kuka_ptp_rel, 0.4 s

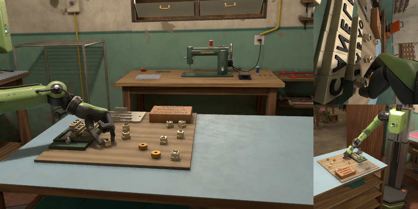R joints -12 41 107 -47 -10, 471 -440 34, 25 -67 -69, 94 35 0, 15, tips 15 25 125, 15 68 126, 7 43 74, -10 40 66. Torso joints 734. Base. Camera 431 -1369 407, 21 94 -27, 97 -23 -3

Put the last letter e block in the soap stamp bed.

PTP_REL {A1 5.76, A2 -1.95, A3 1.63, A4 -14.33, A5 8.19}
GRIP(15.1)
